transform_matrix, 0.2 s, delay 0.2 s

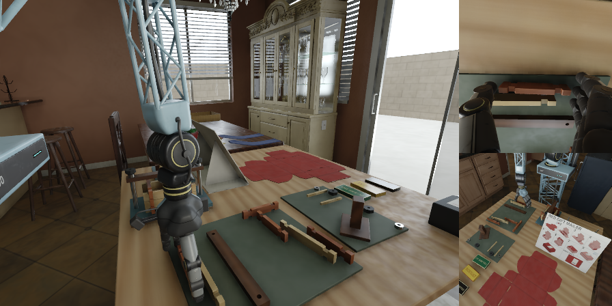R 481 -113 38, 0 0 -100, -3 100 0, 152, tips 0 -90 176, 30 87 178, 0 87 178, -30 87 178. Base. Camera 411 -573 439, 37 88 -29, 92 -40 -4
matrix: -0.999 -0.032 0.003 0.481 -0.032 0.999 -0.002 -0.113 -0.003 -0.002 -1.000 0.038; gripper: 0.152; thumb: 0.000 -0.090 0.176; index: 0.030 0.087 0.178; middle: 0.000 0.087 0.178; ring: -0.030 0.087 0.178
base: 0.000 0.000 0.000

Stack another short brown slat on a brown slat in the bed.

matrix: -0.999 -0.033 0.003 0.481 -0.033 0.999 -0.003 -0.113 -0.003 -0.003 -1.000 0.038; gripper: 0.132; thumb: 0.000 -0.078 0.176; index: 0.030 0.075 0.178; middle: 0.000 0.075 0.178; ring: -0.030 0.076 0.178
